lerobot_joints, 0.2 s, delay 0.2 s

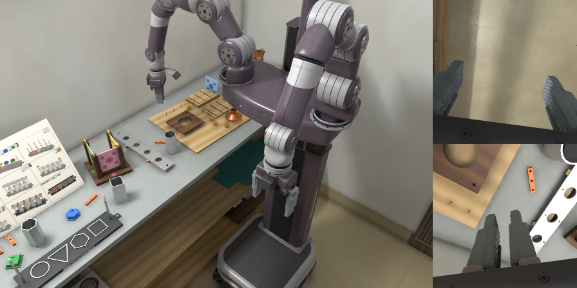R joints 80 36 38 88 2 18 -28, 124 -557 198, 1 0 -100, 81 59 1, 16. L joints 3 10 34 106 0 30 -3, 389 207 332, 0 0 -100, 0 100 0, 94. Torso joints 905. Base. Camera 987 540 1108, -57 -51 -65, -66 75 -1
{"right_j1.pos": 80.4, "right_j2.pos": 35.6, "right_j3.pos": 38.0, "right_j4.pos": 88.1, "right_j5.pos": 1.5, "right_j6.pos": 18.2, "right_j7.pos": -27.7, "right_grip.pos": 17, "left_j1.pos": 3.4, "left_j2.pos": 10.2, "left_j3.pos": 34.2, "left_j4.pos": 105.7, "left_j5.pos": 0.0, "left_j6.pos": 30.0, "left_j7.pos": -3.4, "left_grip.pos": 100, "t1.pos": 904.5, "forward.pos": 0.0, "left.pos": 0.0, "turn_left.pos": 0.0}

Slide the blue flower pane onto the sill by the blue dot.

{"right_j1.pos": 96.6, "right_j2.pos": 37.2, "right_j3.pos": 36.9, "right_j4.pos": 86.0, "right_j5.pos": 0.4, "right_j6.pos": 19.7, "right_j7.pos": -29.7, "right_grip.pos": 17, "left_j1.pos": 3.4, "left_j2.pos": 10.2, "left_j3.pos": 34.2, "left_j4.pos": 105.7, "left_j5.pos": -0.1, "left_j6.pos": 29.9, "left_j7.pos": -3.3, "left_grip.pos": 100, "t1.pos": 904.5, "forward.pos": -0.1, "left.pos": 0.0, "turn_left.pos": 0.0}
